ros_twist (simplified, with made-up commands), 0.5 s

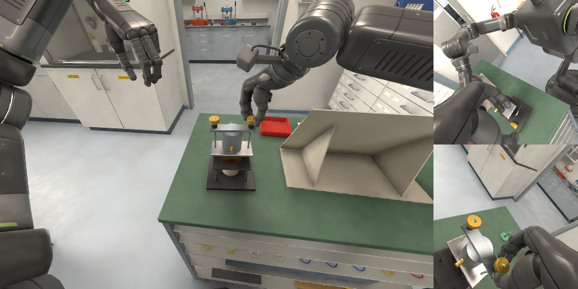R 492 56 234, 0 0 -100, 76 64 0, 22, tips 15 25 125, 24 62 126, 6 62 126, -10 40 66, -21 39 60. L 413 299 346, 0 0 -100, 22 98 0, 42, tips 15 -18 124, 23 -75 125, 6 -75 125, -10 -40 66, -21 -39 59. Base. Head 18 37. Camera 117 29 463, 71 24 -66, 30 -95 -2

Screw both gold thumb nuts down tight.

right_twist: {linear: {x: -0.002, y: 0.000, z: 0.000}, angular: {x: 0.00, y: 0.01, z: -1.15}}
right_gripper: {position: 0.005}
right_thumb: {thumb_x: 0.001, thumb_y: 0.018, thumb_z: -0.007}
right_index: {index_x: -0.002, index_y: -0.012, index_z: -0.004}
right_middle: {middle_x: 0.000, middle_y: -0.009, middle_z: -0.003}
right_ring: {ring_x: 0.000, ring_y: 0.000, ring_z: -0.007}
right_little: {little_x: 0.003, little_y: 0.000, little_z: -0.010}
left_twist: {linear: {x: 0.000, y: 0.001, z: 0.000}, angular: {x: 0.00, y: 0.00, z: 0.00}}
left_gripper: {position: 0.042}
left_thumb: {thumb_x: 0.000, thumb_y: 0.000, thumb_z: 0.000}
left_index: {index_x: 0.000, index_y: 0.000, index_z: 0.000}
left_middle: {middle_x: 0.000, middle_y: 0.000, middle_z: 0.000}
left_ring: {ring_x: 0.000, ring_y: 0.000, ring_z: 0.000}
left_little: {little_x: 0.000, little_y: 0.000, little_z: 0.000}
cmd_vel: {linear: {x: 0.000, y: 0.000}, angular: {z: 0.000}}
head: {pan: 0.00, tilt: 0.00}
